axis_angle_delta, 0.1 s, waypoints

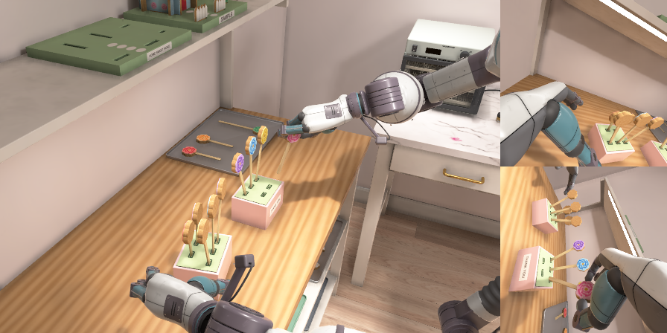R 611 -205 211, 59 -46 -66, 76 60 26, 25, tips 24 26 135, 24 91 138, 8 52 78. L 778 296 162, -2 -82 -57, -100 3 0, 119, tips 21 14 152, 30 -130 154, 6 -130 154. Base. Camera 622 886 786, 7 -85 -53, -99 -11 3

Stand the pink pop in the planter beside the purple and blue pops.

right position: 2.4 8.3 -0.1; rotation: -0.64 0.26 0.72 28.9; gripper: 2.2; thumb: 0.0 0.2 0.1; index: 0.0 -0.2 0.0; middle: 0.0 0.1 0.0
left position: 0.1 0.0 0.1; rotation: -0.54 -0.22 -0.82 0.3; thumb: 0.0 0.0 0.0; index: 0.0 0.0 0.0; middle: 0.0 0.0 0.0
base: 0.0 0.0 0.0
